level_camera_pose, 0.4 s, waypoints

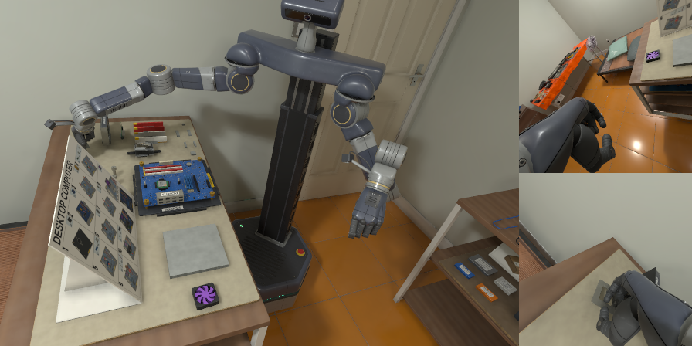R -595 748 1066, 0 100 0, -57 0 82, 1, tips 17 34 106, 19 57 108, 6 44 68, -9 40 61, -21 40 55. L 346 615 621, 0 100 0, 43 0 90, 4, tips 18 -33 107, 18 -61 108, 6 -43 74, -10 -40 66, -21 -39 59. Base. Camera 797, 8 58 81, 99 -14 0
R351687516500600500443500582001t500500500i500500500m500500500r500500500l500500500 L586654405500600500543500590004t500500500i500500500m500500500r500500500l500500500 B500500500

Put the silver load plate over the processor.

R370673507500600500443500582000t501503498i501495498m500500497r499501498l500501498 L586654405500600500543500590003i500501500l501500499
